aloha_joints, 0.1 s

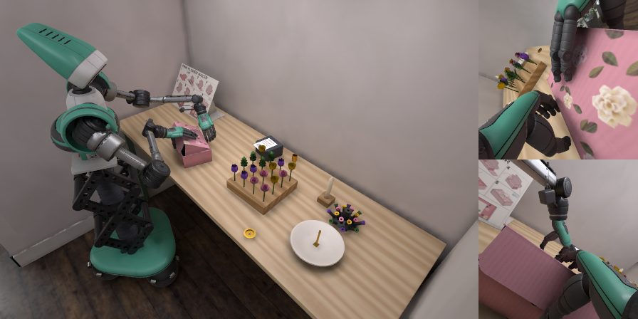R joints 49 30 -85 123 -11 -88 86, 414 20 104, 38 7 -92, 92 4 39, 96, tips 16 -15 122, 22 105 123, 4 121 127, -13 106 123, -30 102 104. L joints 54 22 -49 69 77 -73 -66, 551 54 71, 13 1 -99, 4 100 2, 50, tips 15 -14 124, 21 -79 125, 4 -79 125, -12 -80 122, -28 -82 109. Torso joints 315. Base. Camera 212 -1274 1026, 29 71 -64, 92 -38 -1
[0.939, 0.380, -0.851, 1.211, 1.336, -1.275, -1.151, 0.52, 0.015, -0.014, 0.124, 0.021, -0.079, 0.125, 0.004, -0.079, 0.125, -0.012, -0.080, 0.122, -0.028, -0.082, 0.109, 0.851, 0.518, -1.483, 2.150, -0.197, -1.538, 1.496, 1.00, 0.016, -0.015, 0.122, 0.022, 0.105, 0.123, 0.004, 0.121, 0.127, -0.013, 0.106, 0.123, -0.030, 0.102, 0.104, 0.315, 0.000, 0.000, 0.000]

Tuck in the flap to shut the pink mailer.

[0.939, 0.381, -0.850, 1.212, 1.338, -1.276, -1.154, 0.52, 0.015, -0.014, 0.124, 0.022, -0.080, 0.125, 0.004, -0.079, 0.125, -0.013, -0.081, 0.122, -0.028, -0.082, 0.109, 0.851, 0.519, -1.482, 2.149, -0.194, -1.537, 1.497, 1.00, 0.015, -0.010, 0.124, 0.021, 0.087, 0.126, 0.004, 0.114, 0.129, -0.013, 0.095, 0.124, -0.028, 0.095, 0.108, 0.315, 0.000, 0.000, 0.000]
